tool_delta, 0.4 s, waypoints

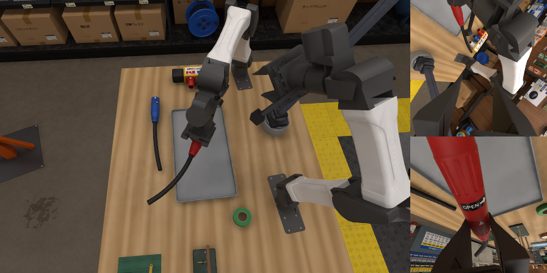R -15 731 393, -23 90 -38, 93 10 -35, 34. L 141 472 410, -29 67 68, -45 -72 52, 56. Camera 1700, 1 87 48, 100 -1 0

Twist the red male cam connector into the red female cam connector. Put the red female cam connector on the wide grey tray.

R542514547517511484490 L500500500500500500500
